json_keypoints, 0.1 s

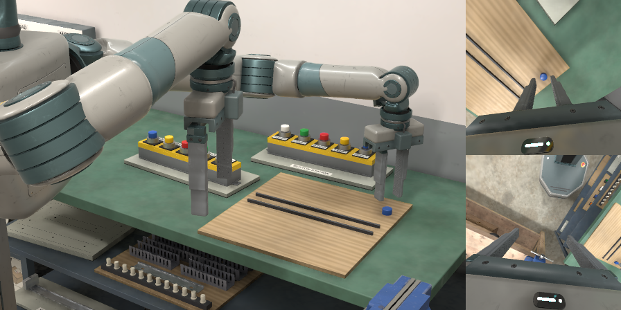R 495 -166 311, 0 0 -100, 0 100 0, 128. L 740 423 63, -1 0 -100, 78 63 -1, 39. Base. Camera 807 -1221 820, -24 89 -38, 97 25 0
{"right": {"points": [495.5, -166.2, 430.9, 495.2, -240.3, 311.0, 495.3, -92.3, 310.9]}, "left": {"points": [741.1, 422.8, 182.8, 762.8, 441.0, 62.5, 716.9, 404.2, 63.1]}, "base": [0.0, 0.0, 0.000]}

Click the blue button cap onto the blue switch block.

{"right": {"points": [495.1, -166.0, 431.2, 494.9, -240.0, 311.3, 495.0, -92.0, 311.2]}, "left": {"points": [741.0, 422.6, 168.0, 763.3, 440.5, 47.8, 717.4, 403.7, 48.2]}, "base": [0.0, -0.1, -0.001]}
